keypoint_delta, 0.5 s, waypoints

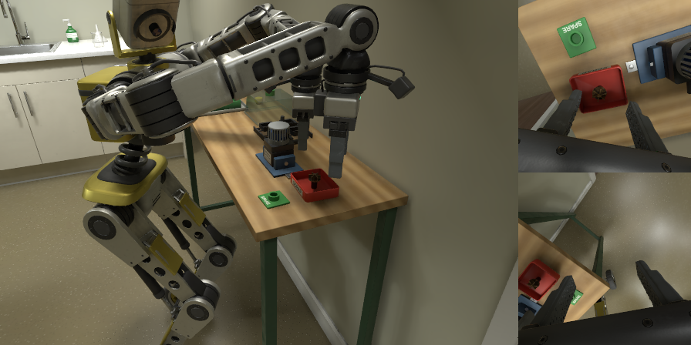R 130 277 556, 0 100 0, -29 0 -96, 80. L 100 347 803, 1 100 0, 18 0 98, 60. Base. Camera 483, -1 48 88, 100 2 0

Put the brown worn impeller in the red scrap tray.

R500500500500500500500500500 L484491505498501500498500500 B500500500
